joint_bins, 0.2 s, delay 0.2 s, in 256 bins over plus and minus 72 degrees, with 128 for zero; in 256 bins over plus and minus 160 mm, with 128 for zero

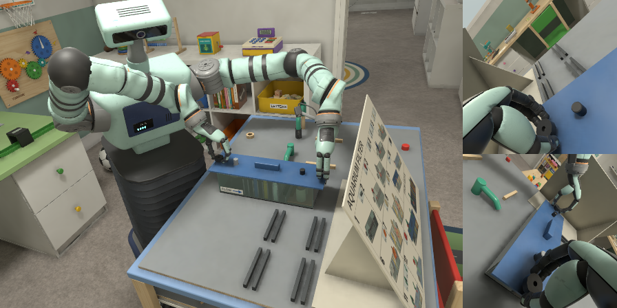R joints 145 32 -102 122 89 -68 124, 424 89 859, 0 -1 -100, 90 44 0, 24, tips 12 19 105, 20 56 105, 5 56 106. L joints 96 75 -68 84 122 -64 3, 664 257 859, 0 0 -100, -73 69 0, 23, tips 14 -21 105, 20 -57 105, 5 -58 106. Torso joints 97. Base. Camera 1160 -258 1364, -75 40 -52, 52 84 -11

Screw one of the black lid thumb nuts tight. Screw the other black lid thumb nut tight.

118 135 133 122 143 150 58 107 129 130 128 128 128 128 128 128 128 137 125 119 135 108 110 191 107 128 128 128 128 129 128 128 128 128 128 128 128 128
